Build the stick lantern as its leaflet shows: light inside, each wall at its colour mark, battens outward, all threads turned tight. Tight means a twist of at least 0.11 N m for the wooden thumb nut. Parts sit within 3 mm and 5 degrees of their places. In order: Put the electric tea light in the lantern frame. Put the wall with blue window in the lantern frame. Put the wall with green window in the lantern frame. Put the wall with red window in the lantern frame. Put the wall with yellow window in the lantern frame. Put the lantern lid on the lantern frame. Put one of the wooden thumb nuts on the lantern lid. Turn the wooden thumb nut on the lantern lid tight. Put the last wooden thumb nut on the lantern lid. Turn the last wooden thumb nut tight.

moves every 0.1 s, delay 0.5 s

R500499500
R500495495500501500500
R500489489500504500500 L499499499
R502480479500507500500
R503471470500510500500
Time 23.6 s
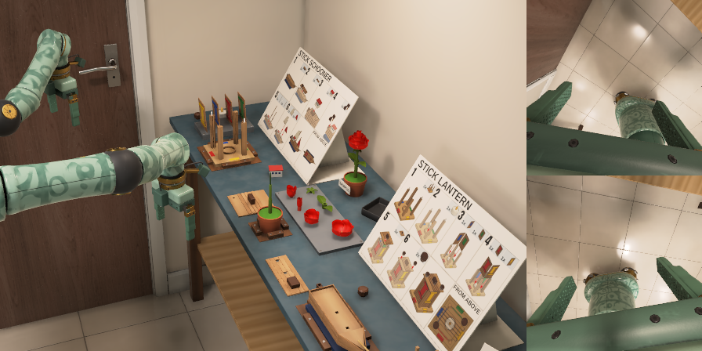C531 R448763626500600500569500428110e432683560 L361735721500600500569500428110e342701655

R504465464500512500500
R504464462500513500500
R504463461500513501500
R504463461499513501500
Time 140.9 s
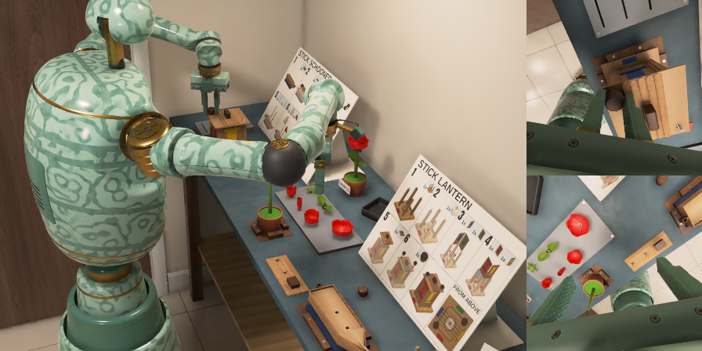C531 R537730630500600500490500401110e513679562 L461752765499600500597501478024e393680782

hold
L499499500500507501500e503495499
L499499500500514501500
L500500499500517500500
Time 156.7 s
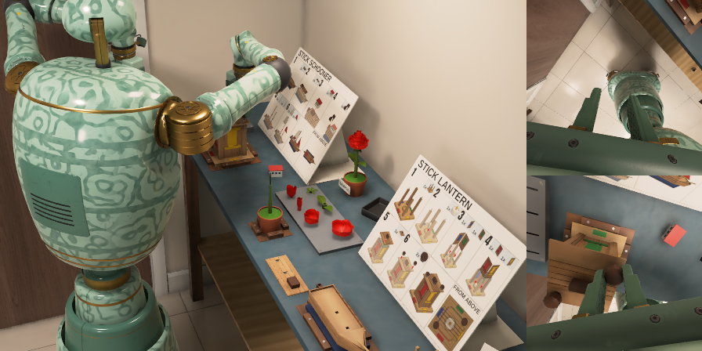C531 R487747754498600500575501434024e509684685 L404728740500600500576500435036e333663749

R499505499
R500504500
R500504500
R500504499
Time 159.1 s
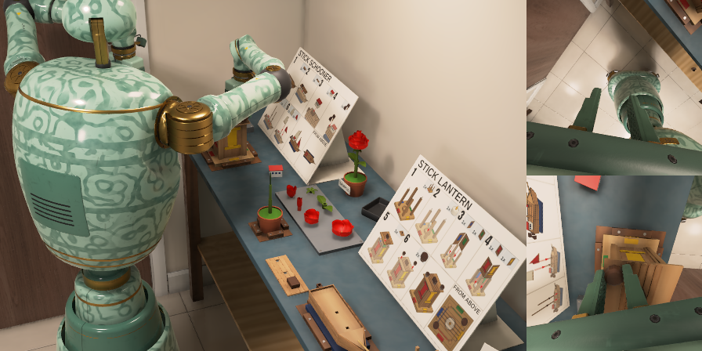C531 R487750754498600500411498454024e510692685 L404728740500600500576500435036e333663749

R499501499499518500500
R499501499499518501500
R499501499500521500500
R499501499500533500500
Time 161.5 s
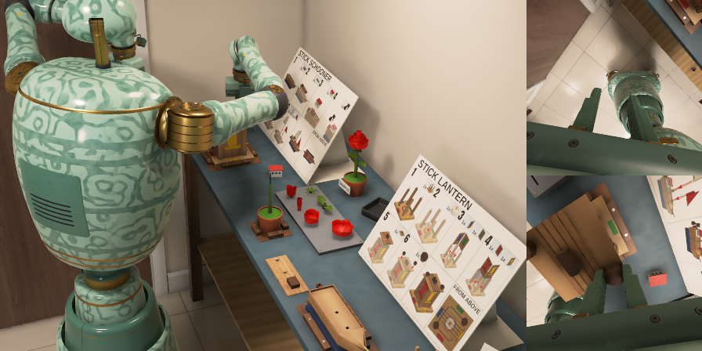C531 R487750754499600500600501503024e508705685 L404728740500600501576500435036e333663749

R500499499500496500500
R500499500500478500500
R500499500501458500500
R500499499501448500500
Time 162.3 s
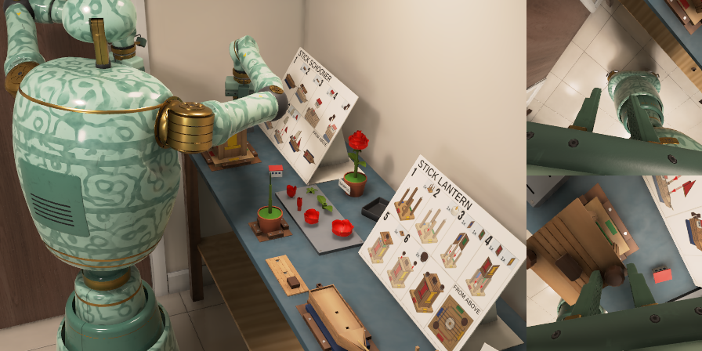C531 R487750754498600500598502517035e508704685 L404728740500600500576500435036e333663749

R500499499501446501500
R500500500501446501500
R500499500501447500500
R500499499501447500500
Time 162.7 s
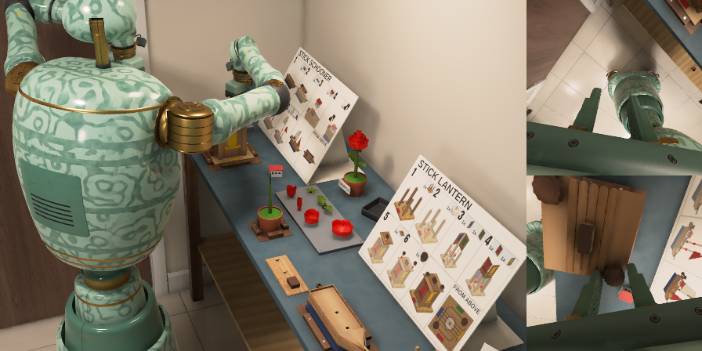C531 R487750754498600500556501583035e509700685 L404728740500600500576500435036e333663749

R500499499501446500500
R500500500501446500500
R500499500501446501500
R500499500501446501500
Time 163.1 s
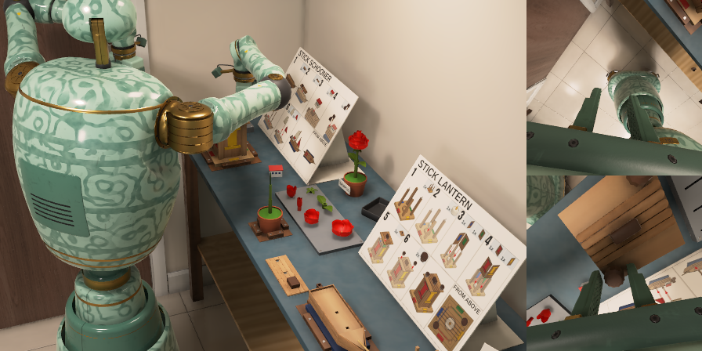C531 R487750754498600500481500598035e509696685 L404728740500600500576500435036e333663749

R500499499502446500500
R499499499502446500500
R500499499501446500500
R500499500501446500500
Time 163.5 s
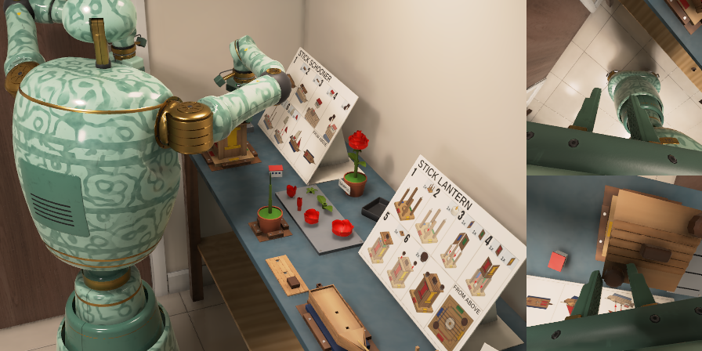C531 R487750754498600499416499555035e509692685 L404728740500600500576500435036e333663749

R500500500501447500500
R500500500501446501500e499499501
R500499500501446501500
R500499499501446500500
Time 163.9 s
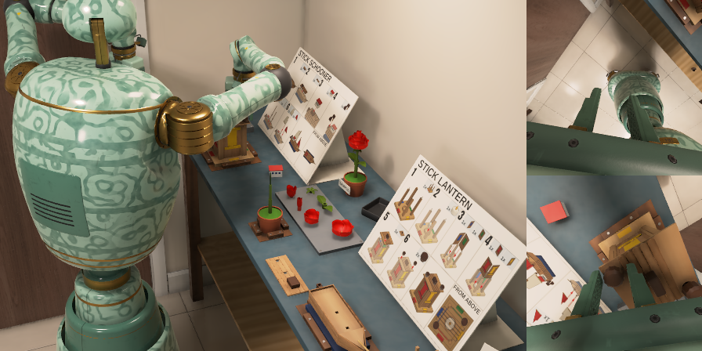C531 R487750754498600500402498478035e510689685 L404728740500600500576500435036e333663749

R499499499501446500500
R499499499501447500500
R500500500501450500500
R500499500501468500500
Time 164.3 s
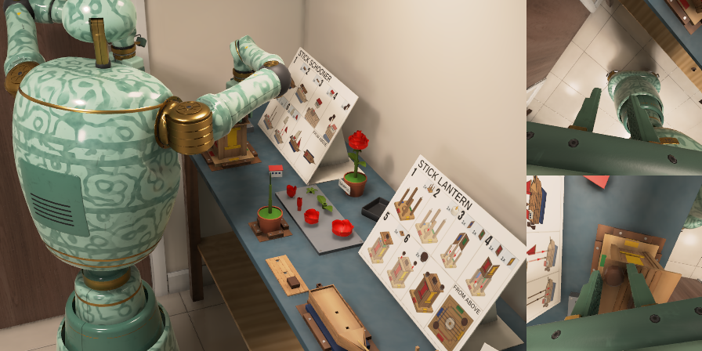C531 R487750754498600500447498415035e509688685 L404728740500600500576500435036e333663749

R500499500500488500500
hold
R500500499500501500466
hold
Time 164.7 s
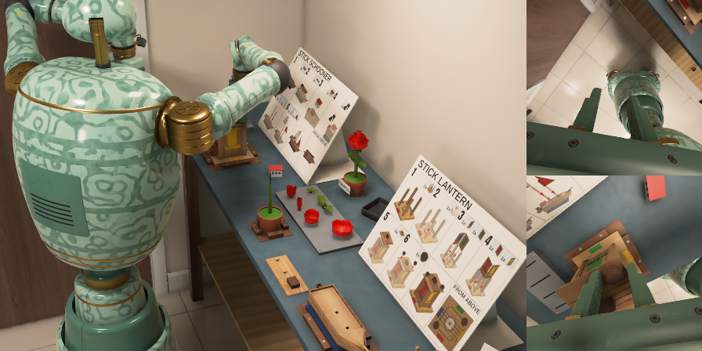C531 R487750754498600500521500402035e509685685 L404728740500600500576500435036e333663749

hold
hold
hold
hold
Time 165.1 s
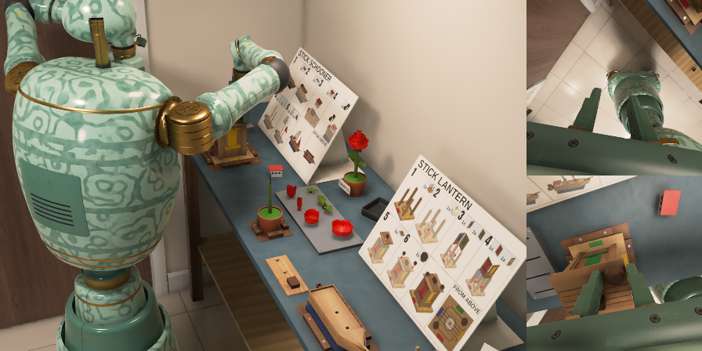C531 R487750754498600500532500405027e509685685 L404728740500600500576500435036e333663749

hold
R499499499500522500500
R499499499499543500500
R500500499499552500500
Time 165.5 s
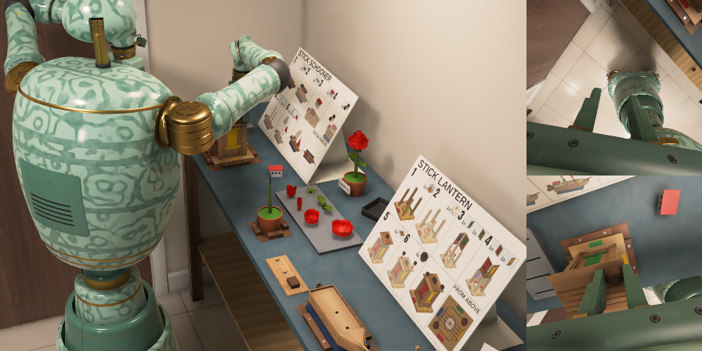C531 R487750754498600500531500405024e509685685 L404728740500600500576500435036e333663749

R500500499499553500500
R500500499499553500500
R500500499499553500500e501508500
R499500499499553500500
R499500499499554500500
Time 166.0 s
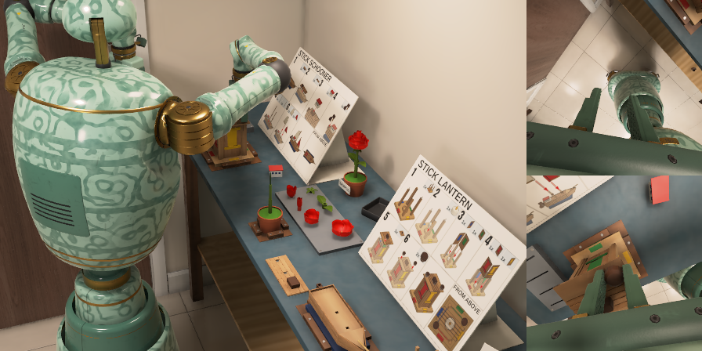C531 R487750754498600500492500400024e509686685 L404728740500600500576500435036e333663749

R499500499499553500500
R499500499499553501500
R499500499499553501500
R499500499499553500500
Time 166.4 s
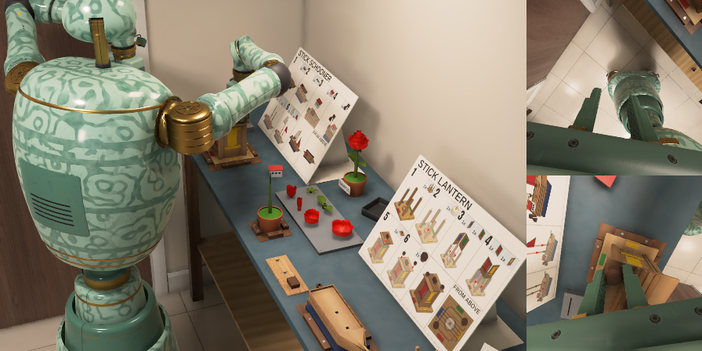C531 R487750754499600500418499443024e510689685 L404728740500600500576500435036e333663749

R499500499499553500500
R499500499499553500500
R500500499499553500500
R500500499499554500500e499511500
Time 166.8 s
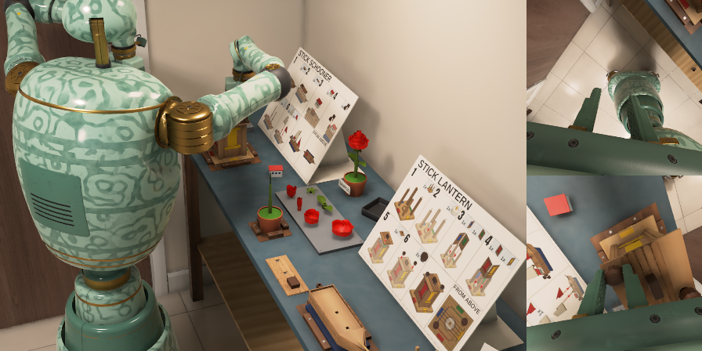C531 R487750754499600500400499509024e510691685 L404728740500600500576500435036e333663749

R499500499499553500500
R499500499499553500500
R499500499499553500500
R499500499499553500500
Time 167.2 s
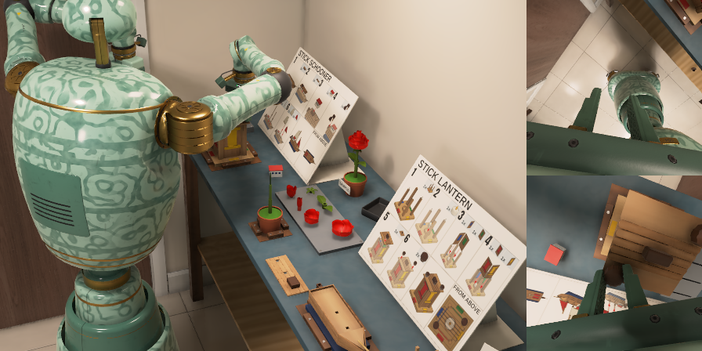C531 R487750754499600500435499576024e510693685 L404728740500600500576500435036e333663749

R499500499499553501500
R499500499499553501500
R499500499498553500500
R499500499498553500500
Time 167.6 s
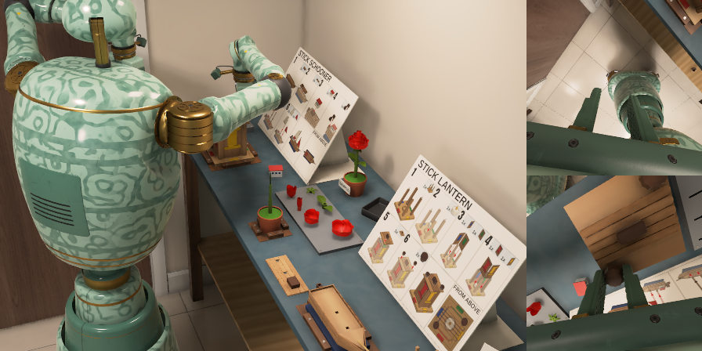C531 R487750754499600500508500600024e509697685 L404728740500600500576500435036e333663749

R499500499499553500500
R499500499500549500510
R499500499500531501500
R499500499500512501500
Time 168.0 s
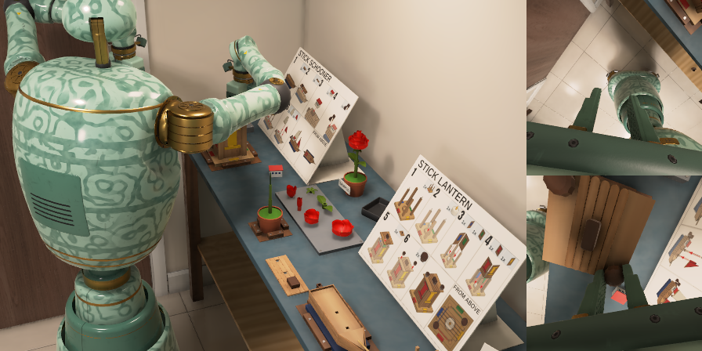C531 R487750754499600500576501565024e509700685 L404728740500600500576500435036e333663749

R500499500
R500499500500496500500
R500499500500477500500
R500499500501458500500
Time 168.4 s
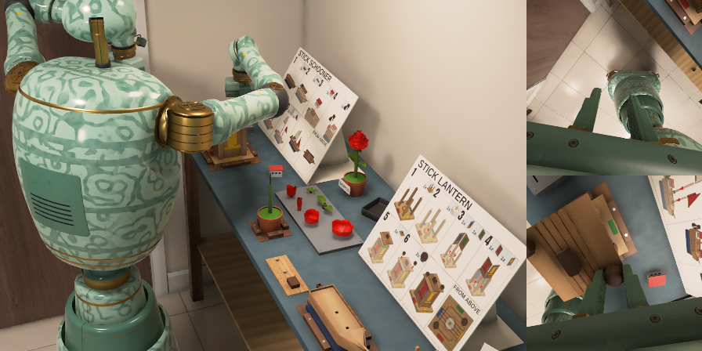C531 R487751754498600500600502495034e508704685 L404728740500600500576500435036e333663749

R500499499501448500500e502494500
R500499499501446500500
R500499500501446500500
R500500500501447500500
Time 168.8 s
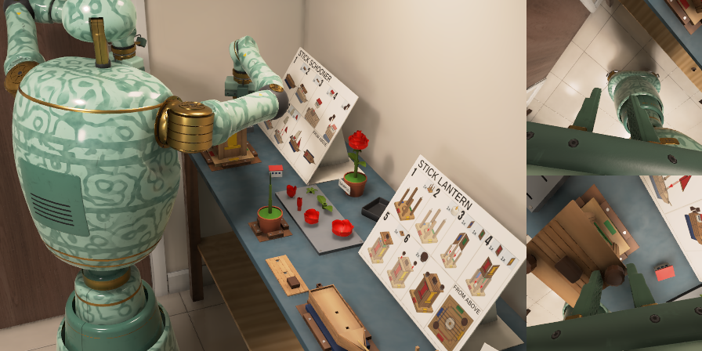C531 R487751754498600500600502498034e508703685 L404728740500600500576500435036e333663749

R500500500501447500500
R500499499501446500500
R500499499501446500500
R500499499501447500500
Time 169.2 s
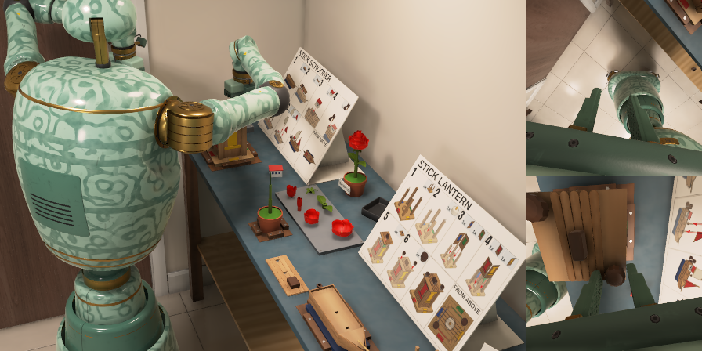C531 R487750754498600500574501568034e509700685 L404728740500600500576500435036e333663749

R500499500501447500500
R500499500501446501500
R500499500500446501500
R500499500501447500500
